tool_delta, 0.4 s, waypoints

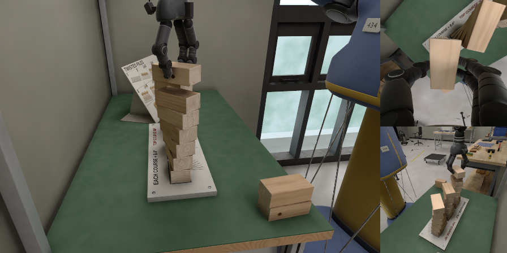R -37 130 644, 1 100 1, 52 -1 85, 55, tips 0 -39 177, 15 38 178, -15 38 178. Base. Camera 486, 0 43 90, 100 0 0

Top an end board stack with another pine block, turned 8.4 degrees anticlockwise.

R500500508500500500485t500514497i500488498m500489498 B500500500
